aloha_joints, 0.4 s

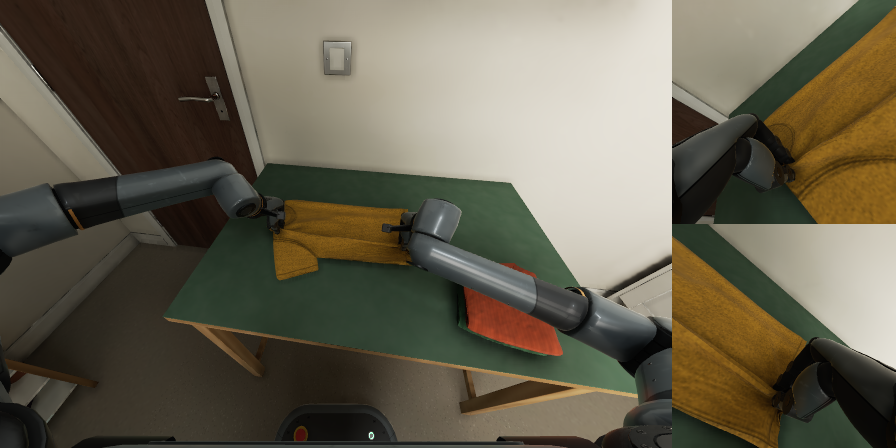R joints 28 61 -46 126 26 -80 73, 541 -194 27, 0 -1 -100, 99 -16 0, 0, tips 17 32 123, 23 47 124, 6 46 124, -13 48 121. L joints 70 71 -78 99 -115 47 -135, 598 175 30, -1 1 -100, -99 17 1, 0, tips 16 -35 124, 24 -50 125, 6 -52 125, -13 -47 121. Torso joints 528. Base. Head 0 46. Camera 131 0 524, 70 0 -72, 0 -100 0
[1.228, 1.241, -1.356, 1.720, -2.009, 0.827, -2.357, 0.00, 0.016, -0.035, 0.124, 0.024, -0.050, 0.125, 0.006, -0.052, 0.125, -0.013, -0.047, 0.121, 0.495, 1.058, -0.798, 2.201, 0.460, -1.404, 1.267, 0.00, 0.017, 0.032, 0.123, 0.023, 0.047, 0.124, 0.006, 0.046, 0.124, -0.013, 0.048, 0.121, 0.528, 0.000, 0.000, 0.000, 0.001, 0.800]

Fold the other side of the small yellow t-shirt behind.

[1.262, 1.260, -1.333, 1.719, -1.950, 0.865, -2.399, 0.00, 0.021, -0.068, 0.110, 0.023, -0.033, 0.117, 0.006, -0.043, 0.120, -0.012, -0.047, 0.121, 0.528, 1.068, -0.757, 2.220, 0.519, -1.447, 1.246, 0.00, 0.020, 0.060, 0.112, 0.022, 0.032, 0.117, 0.006, 0.039, 0.120, -0.012, 0.048, 0.121, 0.528, 0.000, 0.000, 0.001, -0.001, 0.799]
